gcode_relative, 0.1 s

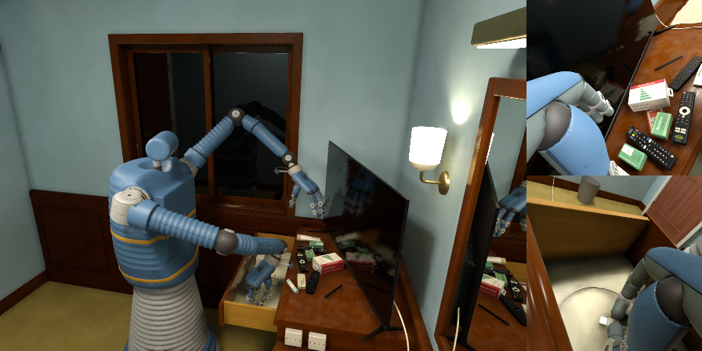R 560 -18 11, 3 0 -100, -76 -65 -3, 0, tips 29 57 176, 33 90 179, 11 72 101, -19 69 90. L 739 359 404, 0 0 -100, -88 47 0, 154, tips 26 17 196, 37 -167 198, 7 -168 200, -22 -169 194. Camera 879 -1448 1195, -20 93 -31, 98 21 1

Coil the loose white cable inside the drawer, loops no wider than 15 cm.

T1 M100 (thumb) -1.0 -2.0 1.0
T1 M100 (index) -1.0 2.0 1.0
